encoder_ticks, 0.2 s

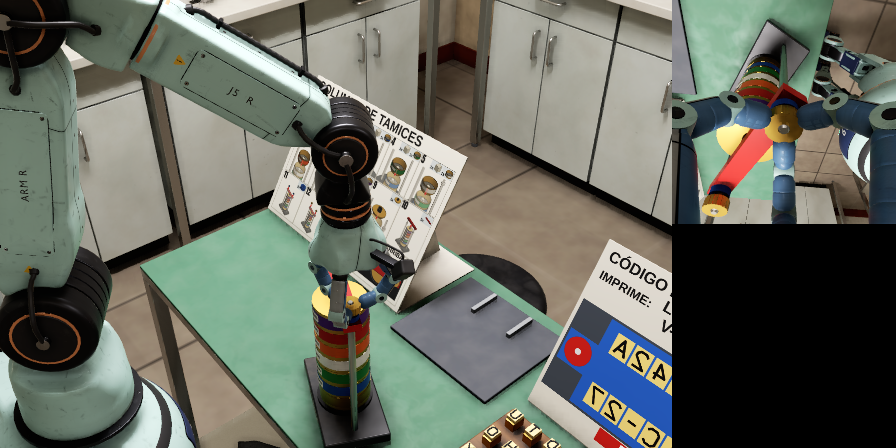R joints 33 0 123 2 54 169, 301 -190 257, 0 -1 -100, -92 38 0, 21, tips 0 -19 132, 15 10 133, -16 9 133. Torso joints 321. Base. Camera -131 -763 922, 47 65 -59, 79 -61 -4
2419,2045,3448,2069,2658,3968,21,0,-19,132,15,10,133,-16,9,133,321,0,0,2048

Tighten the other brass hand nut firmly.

2421,2045,3446,2071,2662,3965,6,0,-17,130,10,8,130,-10,5,129,321,0,0,2048
